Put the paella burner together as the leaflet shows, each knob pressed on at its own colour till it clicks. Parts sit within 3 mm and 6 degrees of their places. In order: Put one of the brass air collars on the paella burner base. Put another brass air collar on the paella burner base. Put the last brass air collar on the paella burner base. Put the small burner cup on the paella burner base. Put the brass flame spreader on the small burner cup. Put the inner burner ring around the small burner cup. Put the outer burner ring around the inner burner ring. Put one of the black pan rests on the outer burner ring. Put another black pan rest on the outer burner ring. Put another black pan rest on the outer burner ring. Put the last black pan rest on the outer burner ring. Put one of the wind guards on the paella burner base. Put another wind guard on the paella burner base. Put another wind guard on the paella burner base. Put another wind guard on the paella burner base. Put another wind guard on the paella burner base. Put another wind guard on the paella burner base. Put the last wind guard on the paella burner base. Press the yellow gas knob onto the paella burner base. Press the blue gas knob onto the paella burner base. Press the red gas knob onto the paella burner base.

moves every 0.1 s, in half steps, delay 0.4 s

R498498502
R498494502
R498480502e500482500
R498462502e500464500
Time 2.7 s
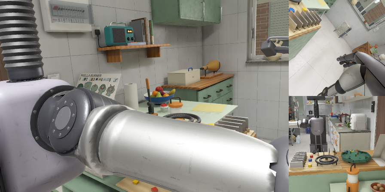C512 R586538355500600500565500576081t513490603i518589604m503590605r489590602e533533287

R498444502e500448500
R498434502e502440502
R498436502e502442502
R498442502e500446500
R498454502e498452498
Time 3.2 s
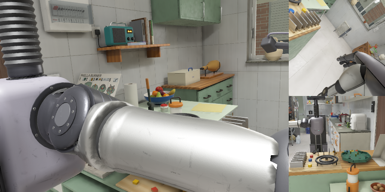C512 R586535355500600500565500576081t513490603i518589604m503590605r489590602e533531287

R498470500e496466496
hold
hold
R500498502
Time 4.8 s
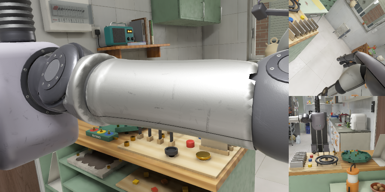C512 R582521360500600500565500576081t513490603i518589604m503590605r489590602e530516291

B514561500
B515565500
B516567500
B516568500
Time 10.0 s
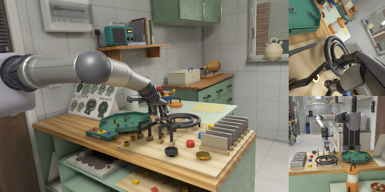C512 R514578477512599499551494586033t512517604i520562605m505562605r491534555e468512392

hold
hold
R498498502
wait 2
R498508502
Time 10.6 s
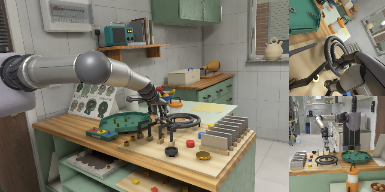C512 R514578477512599499551494586033t512517604i520562605m505562605r491534555e468512392

R496520502498502498500
R496534504
R496542504
R498546504
R498550502
R498550500
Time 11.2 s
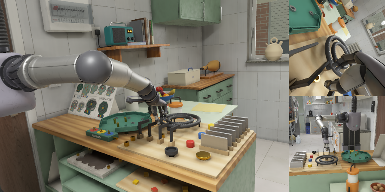C512 R514580477513599499552494585033t512517604i520562605m505562605r491534555e468512393

R500548498
R500542498
R500534496
R500520498
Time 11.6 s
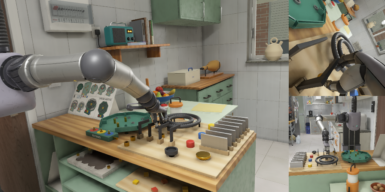C512 R514588477513599499552494585033t512517604i520562605m505562605r491534555e470511396

hold
hold
hold
hold
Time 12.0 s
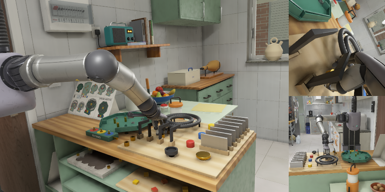C512 R514595477513599499552494585033t512517604i520562605m505562605r491534555e471512400

Rt500505500i500497500m500496500
Rt500506500i500490500m500495500
R498500502m500495500
Rt501505500i500496500m500495500
Rt501504500i500498500m500495500
Rt501504500m500496500
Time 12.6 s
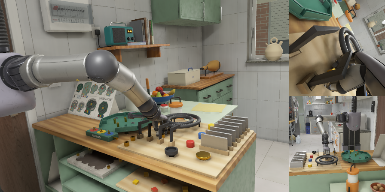C512 R514595476513599499552494585032t512517604i520562605m505562605r491534555e472512400

Rt501507498i499497499m500497498
Rt503523492i498489496m500490495r500500498
R500498502t504534484i497483493m499484492
R498484504r500500498
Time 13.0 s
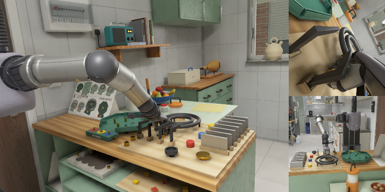C512 R514596476513599499552494585020t512522605i520554605m505555605r491534555e472512400

R496466504t504530486i497482494r500500498
R494436503t504527488i498483494m501488495r500500498
R496414502t503524490i499486495m501490496r500500498
R496406504500496500500t502518493i499489496m501493497r500500498
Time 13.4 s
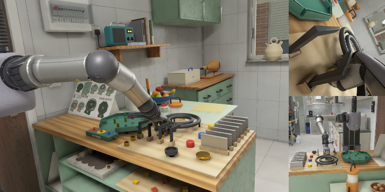C512 R514596477513599499552494585013t513526604i520553605m505552604r491534554e472512400

R491412509500494500500t501513496i498492497m500495498r500500498
R475426528500486500500t501509497i498494498m500497499r500500498
R457440550500476500500t500506499i499496499m500498500r500501498
R435452578500462500500t500504499i499497499m500499500r500501498
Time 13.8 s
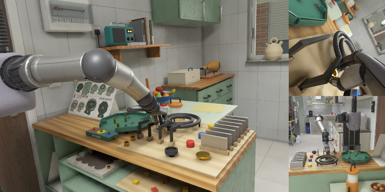C512 R514587477513599499552494585013t512526604i521552605m505551604r491534552e470511396

R419466599500452500500t501506498i499495498e523462554
R407480612500446500500i499495499r500501499e527458573
R403492618500446500500t501508498m500497499e528460589
R403502620500444500500t501512497i499493498m499495498
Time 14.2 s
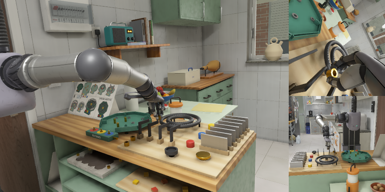C512 R511574481514599500546494589015t512525604i520552605m506552605r491534549e468510394

R403510620500444500500t502517495i499490497m499493497
R403518618502444502500t502516495
R405526614502446500500t502515496
R412540604502450500500t502512497i498492498m500495498r500500499e508530607
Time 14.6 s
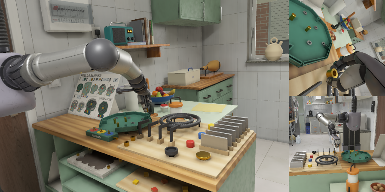C512 R497570498513599503518494598015t512525604i520553605m506552605r491536548e472503405

R421550591502456500500t502511497e505548599
R444556565502470500500t501508498i498494498m500497499
R464554539502482500500t501506498i499495498m500498499
R482538516t501504499i499496498m500499500r500500501
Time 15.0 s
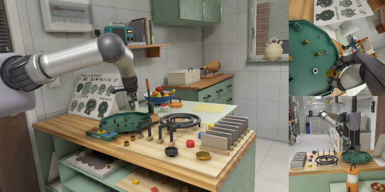C512 R481573518511599507486495599013t512526604i521552605m505551605r491536548e475499424

Rt501504499i500497499m501500500r500500502
Rt501506499i499495499m500499500r500499503
R498500500500500500500t501510497i499493498m500497498r500500501
Rr500500499
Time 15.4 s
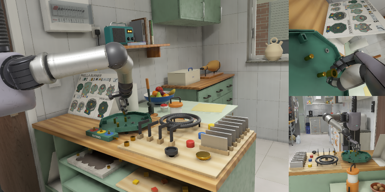C512 R470581530509599510466494594015t512525604i520552606m505551605r491536547e476506438

Rt501509498i499494498m500497499
Rt501510498
R500498500498500504500t502513497i499492498m500496499
R504500500495500510500t502512497r500501499
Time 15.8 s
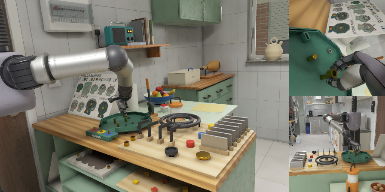C512 R469584531509599510465494593015t512524604i520552606m505552605r491535549e476508440

R506502501493500511500t502509498i499494498m500497499
R504506500495500510500t501506498i499495498m500498499
R500508500t501505499m500499500r500499501
R496510500t501504499i499497499r500499502
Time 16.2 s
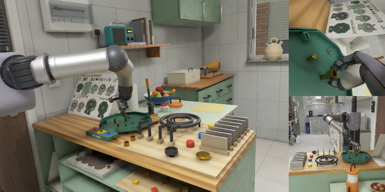C512 R469584531509599510465494593014t512525604i520552605m505552605r491536548e476508440

R496510500t501504499m501500500r500499503
R498512500
R498512500r500499502
R498510500t501505499i499496499m499499500
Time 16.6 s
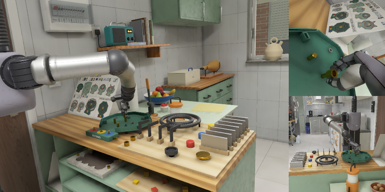C512 R470585531503600507465495594015t512524604i521552605m505552605r491536547e476511440

R498510500t502507498i499495498m499498499
R498510500t502508498m499497499r500501499
R498510500i499494498r500501498
R498510500t501511497i499493498m500496498
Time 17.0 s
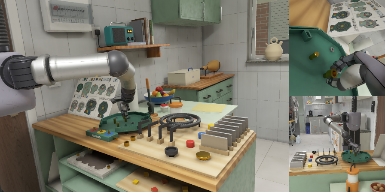C512 R470587531503600507465495594016t512524604i520552605m506552605r491535550e476513440

R498512500t501514496i499491497m500495498r500501498
R496512500
R496508502
Rt502513497r500500499
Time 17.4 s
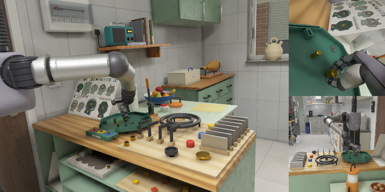C512 R470589531503600507465495594015t513525604i520552605m505552605r491535549e476514441

R498500500
R498500500t502511497i498492498m500496499
Rt502509497i498494498m500497499
Rt502506499i498495499m500498500
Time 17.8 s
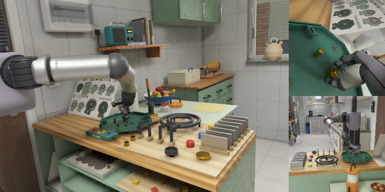C512 R470591531503600507465495594014t512525604i521552605m505551605r491536548e476515441

Rt502504499i499496499m500499500
R498498500t500502500i500499500
Rt499500500i501500500m500501500
R498496500t500498500i500502500m500502500
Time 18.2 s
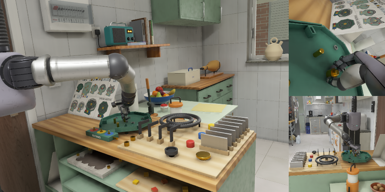C512 R470592531503600507465495594014t512525604i521552605m505551605r491536547e476515441

R498494500t500497500i500503500m500504500
R498490500t500496500i500504500m500504500
R498484500t500493500i500508500m500508500r500499504
R498470498t501495500
R499456492500496500500r500499504
R503442472500488500500i499501500r500499504
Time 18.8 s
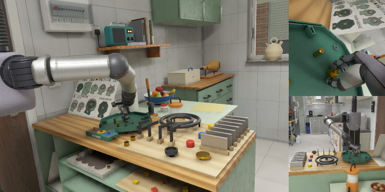C512 R470591531503600507465495594019t512523605i521554606m505554606r491536547e476515441

R509434447498478500500r500499504
R513438423496468500500r500499504
R517446407496462502500e504506418
R518458395496456502500
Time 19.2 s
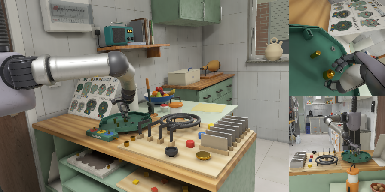C512 R470587530503600507465495593032t512517605i521562606m505561606r491535551e476512440

R519468385496454502500
R521474377494450501500
R524482372494446499500
R524490370494446499500
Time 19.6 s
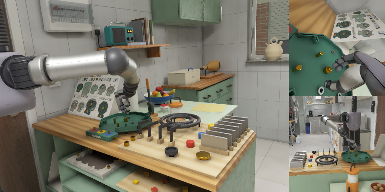C512 R473577519502600506451496587033t512516605i520562606m505562606r491534555e477510429

R524504372494446499500
R520530387494452499500
R517554407494462499500
R510564439496474502500
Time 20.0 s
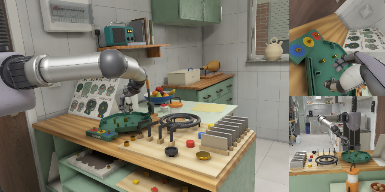C512 R477573499501600504429498570033t512516605i520562606m505562606r491534556e476511415

R505558464
R501538486498494500500
R498520496
hold
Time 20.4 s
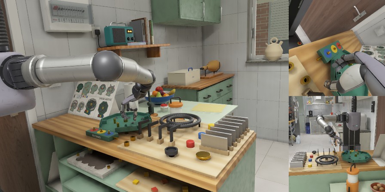C512 R481576480501600501412500547033t512516605i520562606m505562606r491534556e474513406

hold
hold
R498498500
hold
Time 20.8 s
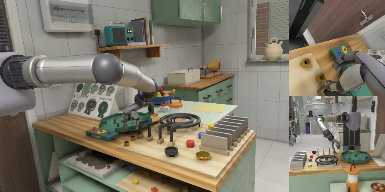C512 R482584475500600500409500542033t512516605i520562606m505562606r491534556e474515407

R500504500
R502516500500498500500
R502532498
R502544500e503516512
R502548500e503518512
R500544500e501520510
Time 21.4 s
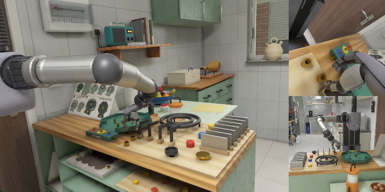C512 R482585475500600500409500542033t512516605i520562606m505562606r491534556e474515407

R498532500e501516508
R498518502e501508506
hold
hold
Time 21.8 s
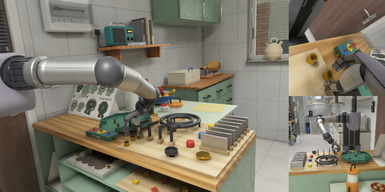C512 R482592475500600500409500541033t512516605i520562606m505562606r491534556e474517409

R498500500
hold
hold
R498498500
